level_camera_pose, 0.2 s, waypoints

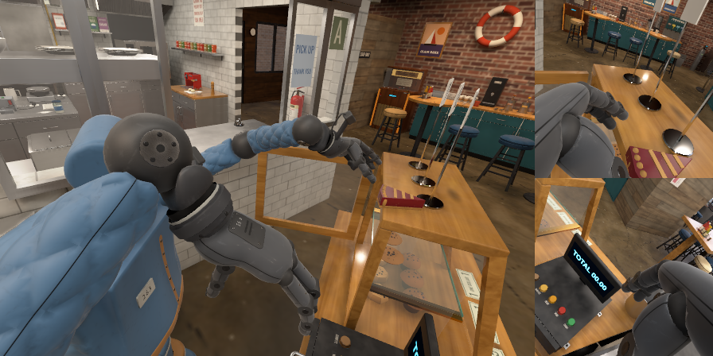R 6 289 219, 0 100 0, 100 0 -9, 96, tips 17 -13 122, 29 106 123, 6 107 125, -18 107 121. L 296 282 604, 72 61 -32, -41 0 -91, 84, tips 16 4 124, 28 -96 125, 6 -96 125, -13 -40 67. Camera 620, 3 47 88, 100 -6 0
R502572305500600500600500491096t500500500i500500500m500500500r500500500 L574571401572561468459500409084t500500500i500500500m500500500r500500500

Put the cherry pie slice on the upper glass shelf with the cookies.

L579571398573561468460500408084
